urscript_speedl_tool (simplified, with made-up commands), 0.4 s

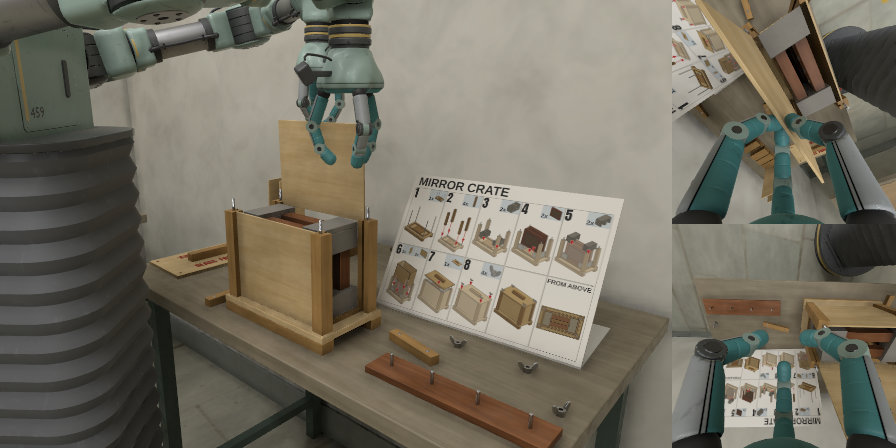R 20 101 756, 0 100 0, -31 0 95, 41, tips 0 -28 146, 25 14 146, -25 14 147. L -35 75 1020, -3 100 -5, -68 -6 -73, 1, tips 0 9 147, 7 -6 145, -5 -6 146. Base. Camera 1261, 0 26 97, 100 1 0

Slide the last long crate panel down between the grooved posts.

right: speedl(in_tool([0.000, 0.000, 0.000, 0.00, 0.00, 0.00]), a=5)
right: rq_move(182)
right: set_thumb([0.000, 0.000, 0.000])
right: set_index([0.000, 0.000, 0.000])
right: set_middle([0.000, 0.000, 0.000])
left: speedl(in_tool([0.000, -0.006, 0.026, -0.02, -0.01, -0.02]), a=5)
left: rq_move(255)
left: set_thumb([0.000, 0.000, 0.000])
left: set_index([0.000, 0.000, 0.000])
left: set_middle([0.000, 0.000, 0.000])
set_base([0.000, 0.000, 0.000])
